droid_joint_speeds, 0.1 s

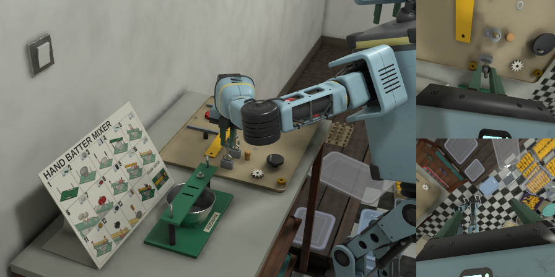R joints 10 126 26 117 126 -83 37, 383 -347 346, 0 0 -100, 0 -100 0, 110. L joints 80 85 -68 117 -97 82 -31, 382 443 104, 1 0 -100, -89 -45 -1, 18. Torso joints 442. Base. Camera -730 1453 1067, 65 -54 -53, -64 -77 1

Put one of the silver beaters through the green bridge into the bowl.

[0.00, 0.00, 0.00, 0.00, 0.00, 0.00, 0.00, 0.00, 0.00, 0.00, 0.00, 0.00, 0.00, 0.00, 0.00, 1.00, 0.000, 0.000, 0.000, 0.00]
